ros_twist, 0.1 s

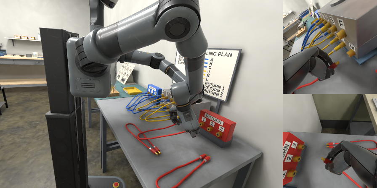R 535 -124 930, 36 55 -75, 17 -83 -53, 10, tips 16 34 123, 25 61 125, 6 61 124, -13 42 57. L 521 44 871, 14 -5 -99, 39 -91 11, 9, tips 18 -37 122, 25 -64 124, 6 -60 125, -13 -42 57. Base. Camera 226 -708 1279, 7 95 -30, 100 -5 8

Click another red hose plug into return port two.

right_twist: {linear: {x: -0.006, y: 0.008, z: 0.003}, angular: {x: 0.07, y: 0.03, z: -0.02}}
right_gripper: {position: 0.000}
right_thumb: {thumb_x: 0.000, thumb_y: 0.000, thumb_z: 0.000}
right_index: {index_x: 0.000, index_y: 0.000, index_z: 0.000}
right_middle: {middle_x: 0.000, middle_y: 0.000, middle_z: 0.000}
right_ring: {ring_x: 0.000, ring_y: 0.000, ring_z: 0.000}
left_twist: {linear: {x: 0.000, y: 0.000, z: 0.000}, angular: {x: 0.00, y: 0.00, z: 0.00}}
left_gripper: {position: 0.000}
left_thumb: {thumb_x: 0.000, thumb_y: 0.000, thumb_z: 0.000}
left_index: {index_x: 0.000, index_y: 0.000, index_z: 0.000}
left_middle: {middle_x: 0.000, middle_y: 0.000, middle_z: 0.000}
left_ring: {ring_x: 0.000, ring_y: 0.000, ring_z: 0.000}
cmd_vel: {linear: {x: 0.000, y: 0.000}, angular: {z: 0.00}}
